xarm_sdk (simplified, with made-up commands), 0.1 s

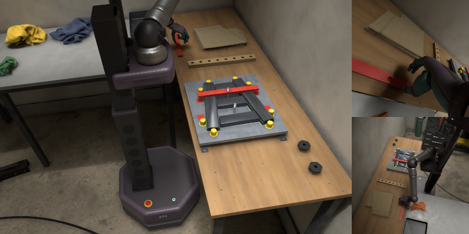R 258 545 893, 0 -1 -100, 99 -15 0, 44, tips 15 17 124, 24 76 126, 6 76 125, -10 40 66, -21 39 59. Base. Camera 48 -1070 1804, 6 71 -70, 99 -14 -6
arm.set_servo_cartesian([258.1, 545.2, 892.8, -179.9, 0.7, 81.5])
arm.set_gripper_position(387)
arm.move_thumb(15.0, 17.5, 124.4)
arm.move_index(23.5, 76.1, 125.8)
arm.move_middle(5.9, 76.2, 125.2)
arm.move_ring(-9.9, 39.9, 65.9)
arm.move_little(-21.1, 39.3, 59.4)
base.move(0.0, 0.0, 0.0)

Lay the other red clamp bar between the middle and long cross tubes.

arm.set_servo_cartesian([247.1, 589.4, 886.9, -180.0, 0.1, 87.9])
arm.set_gripper_position(390)
arm.move_thumb(15.1, 17.2, 124.4)
arm.move_index(23.5, 76.1, 125.7)
arm.move_middle(5.9, 76.3, 125.1)
arm.move_ring(-9.9, 40.3, 66.0)
arm.move_little(-21.3, 39.4, 59.3)
base.move(0.1, 0.1, 0.0)
